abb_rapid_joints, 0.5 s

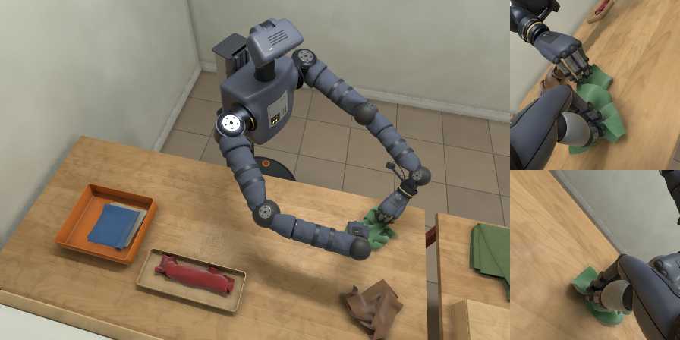R joints 74 28 -70 52 110 -88 -101, 618 -169 43, 14 9 -99, -48 88 1, 0, tips 15 42 126, 20 53 126, 4 50 126, -13 47 122, -28 49 109. L joints 79 1 -78 26 116 -76 -80, 652 -15 45, -2 -9 -100, 13 99 -9, 0, tips 15 -35 126, 23 -50 125, 3 -49 127, -13 -47 122, -28 -49 109. Torso joints 617. Base. Camera 627 -724 1219, -35 40 -85, 76 64 -1
T_ROB_R: MoveAbsJ [73.6,28.5,-69.7,52.4,109.8,-87.8,-101.3], vmax, fine, tool0;
T_ROB_R: g_MoveTo 0.0;
T_ROB_R: Set_thumb [14.8,42.1,125.7];
T_ROB_R: Set_index [20.5,52.8,126.3];
T_ROB_R: Set_middle [3.8,50.4,126.0];
T_ROB_R: Set_ring [-12.7,47.3,121.8];
T_ROB_R: Set_little [-28.1,48.6,109.1];
T_ROB_L: MoveAbsJ [79.1,1.3,-77.7,26.4,116.0,-75.6,-80.3], vmax, fine, tool0;
T_ROB_L: g_MoveTo 0.0;
T_ROB_L: Set_thumb [15.2,-35.4,125.6];
T_ROB_L: Set_index [23.1,-49.6,125.5];
T_ROB_L: Set_middle [3.0,-49.3,126.7];
T_ROB_L: Set_ring [-12.6,-47.0,122.0];
T_ROB_L: Set_little [-27.8,-48.7,109.3];
Set_torso [617.2];
Set_base [0.0,0.0,0.0];

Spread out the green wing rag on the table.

T_ROB_R: MoveAbsJ [77.2,28.5,-69.0,53.9,109.9,-92.9,-97.1], vmax, fine, tool0;
T_ROB_R: Set_thumb [16.9,64.0,117.7];
T_ROB_R: Set_index [20.4,40.6,122.3];
T_ROB_R: Set_middle [4.2,44.8,123.2];
T_ROB_R: Set_ring [-12.7,48.0,121.8];
T_ROB_R: Set_little [-28.0,49.4,109.1];
T_ROB_L: MoveAbsJ [82.1,6.4,-77.6,37.0,114.2,-77.0,-73.4], vmax, fine, tool0;
T_ROB_L: Set_thumb [16.7,-54.6,119.4];
T_ROB_L: Set_index [20.3,-38.6,121.5];
T_ROB_L: Set_middle [4.1,-42.7,123.5];
T_ROB_L: Set_ring [-12.5,-46.7,121.9];
T_ROB_L: Set_little [-27.8,-48.6,109.3];
